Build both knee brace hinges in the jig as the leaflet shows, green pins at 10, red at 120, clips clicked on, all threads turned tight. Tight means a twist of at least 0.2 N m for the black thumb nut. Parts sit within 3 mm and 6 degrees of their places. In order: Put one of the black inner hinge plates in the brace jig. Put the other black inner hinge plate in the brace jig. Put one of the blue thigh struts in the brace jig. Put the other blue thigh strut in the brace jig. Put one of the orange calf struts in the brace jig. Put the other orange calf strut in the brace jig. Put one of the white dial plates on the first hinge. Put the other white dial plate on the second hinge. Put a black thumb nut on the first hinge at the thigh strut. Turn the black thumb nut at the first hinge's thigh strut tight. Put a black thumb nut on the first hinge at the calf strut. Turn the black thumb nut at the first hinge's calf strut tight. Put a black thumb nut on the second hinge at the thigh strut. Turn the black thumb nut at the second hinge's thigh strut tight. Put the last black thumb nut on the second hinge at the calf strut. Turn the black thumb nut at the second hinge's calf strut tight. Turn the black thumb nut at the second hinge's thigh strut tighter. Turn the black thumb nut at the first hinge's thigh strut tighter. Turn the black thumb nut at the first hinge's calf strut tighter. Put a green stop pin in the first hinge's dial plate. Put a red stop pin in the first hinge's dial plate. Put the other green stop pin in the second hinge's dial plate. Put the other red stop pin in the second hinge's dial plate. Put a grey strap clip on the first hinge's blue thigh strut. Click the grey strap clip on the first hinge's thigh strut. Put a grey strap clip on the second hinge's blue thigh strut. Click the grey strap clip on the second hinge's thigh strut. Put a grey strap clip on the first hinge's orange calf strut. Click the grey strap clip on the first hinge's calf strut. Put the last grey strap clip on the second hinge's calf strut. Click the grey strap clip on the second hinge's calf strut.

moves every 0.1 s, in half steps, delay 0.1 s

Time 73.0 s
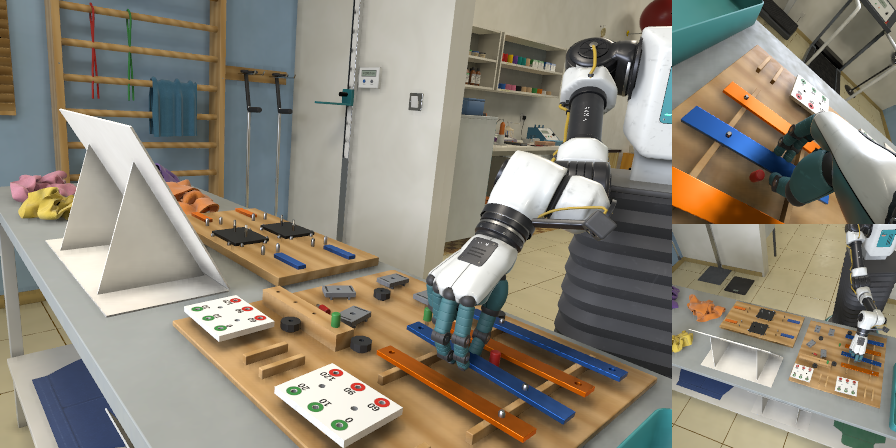C514 R544569385500600501423500436019t515529624i523563625m506563625r490540559l479540553e610529464

R502442502t502519494r500501499l500501499
R502460500
hold
R502494502r500501499
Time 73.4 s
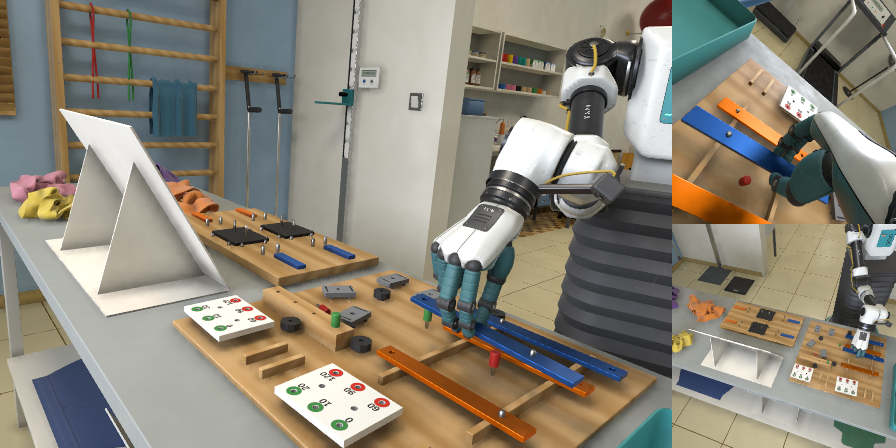C514 R544559384500600500423500436019t515529624i524563625m506563625r490541557l478541552e610528463

hold
hold
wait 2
R504496499
hold
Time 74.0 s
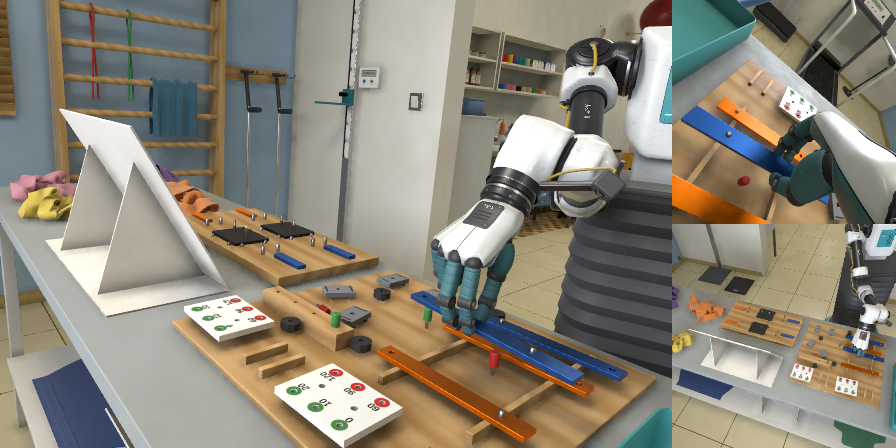C514 R544559385500600500423500436019t515529624i524563625m506563625r490542556l478542551e609527463

R504494499
hold
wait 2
R487484521
R469476544
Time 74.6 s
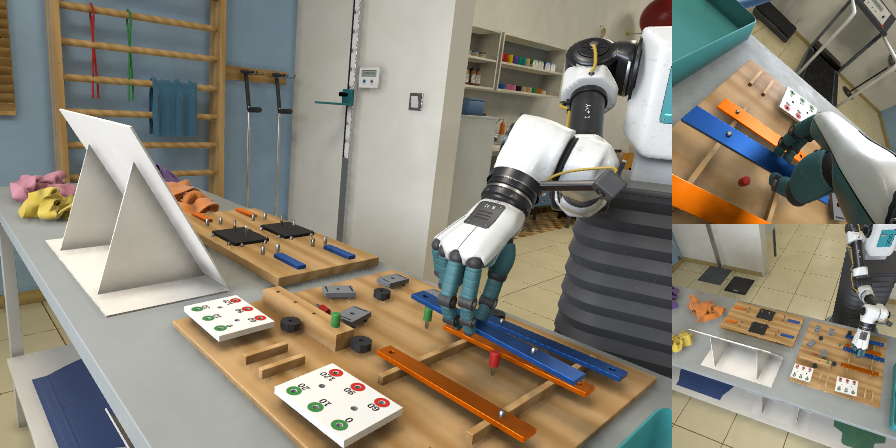C514 R544559384500600500423500436019t515529624i524563625m506563625r490542556l478542551e610527463

R448478572
R439490588
R430496598
R428496598
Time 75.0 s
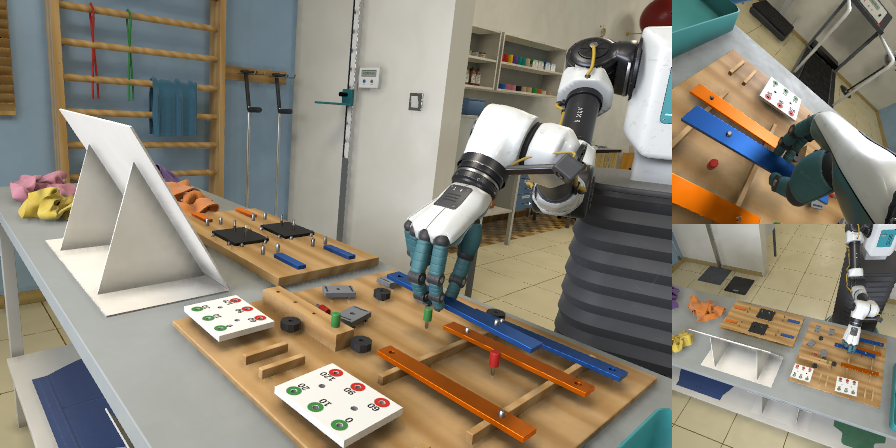C514 R535556396499600500423500436019t515529624i524563625m506563625r490542556l478542551e603532470

R430494596
R430496598
R432496596
R430496598
